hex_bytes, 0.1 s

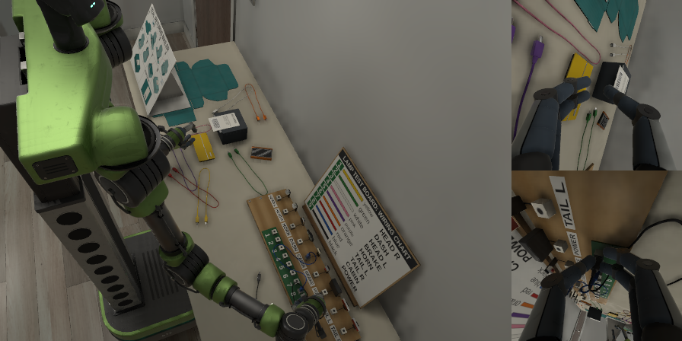R 248 1210 377, 10 88 47, -85 32 -43, 6, tips 0 -10 146, 12 17 147, -12 9 144. L -172 1162 1009, 42 58 70, 44 -80 40, 18, tips 0 18 145, 12 -17 146, -12 -17 146. Base. Camera 1252, 6 81 59, 100 -7 0

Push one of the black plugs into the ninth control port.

7F27F97DA800800800FFF800800800800800800800800800800800800800800800DB5800800800800800800800800800800800800
